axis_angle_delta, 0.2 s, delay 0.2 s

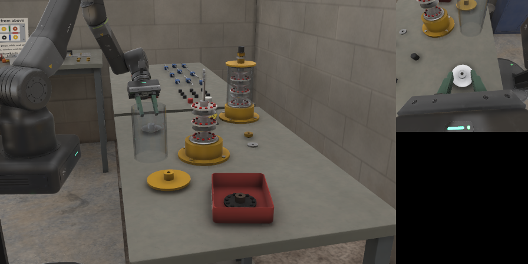R 385 242 65, 22 -67 -71, -95 -31 0, 41. Base. Camera 527 -1110 475, 2 94 -34, 100 -2 0

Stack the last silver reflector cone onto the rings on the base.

position: 0.6 -1.5 -2.2; rotation: 0.89 -0.07 0.44 0.1
base: 0.0 0.0 0.0
